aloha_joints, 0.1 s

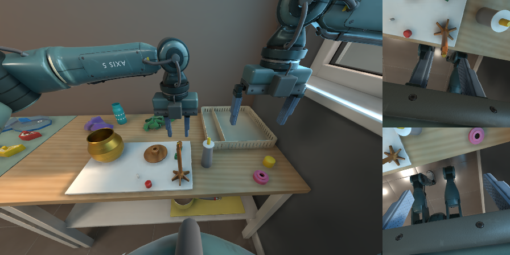R joints 130 43 -100 108 -58 98 -116, 381 -169 318, 0 0 -100, 0 -100 0, 110. L joints 110 21 -91 96 -71 94 -104, 422 35 245, 1 0 -100, 0 -100 0, 40. Torso joints 350. Base. Camera 116 -1 493, 80 -1 -60, -1 -100 0
[1.919, 0.361, -1.592, 1.677, -1.244, 1.638, -1.816, 0.37, 2.260, 0.758, -1.750, 1.883, -1.006, 1.709, -2.023, 1.00, 0.350, 0.000, 0.000, 0.000]

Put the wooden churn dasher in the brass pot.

[1.909, 0.367, -1.596, 1.690, -1.254, 1.627, -1.812, 0.37, 2.260, 0.758, -1.750, 1.882, -1.006, 1.709, -2.023, 1.00, 0.350, 0.000, 0.000, 0.000]
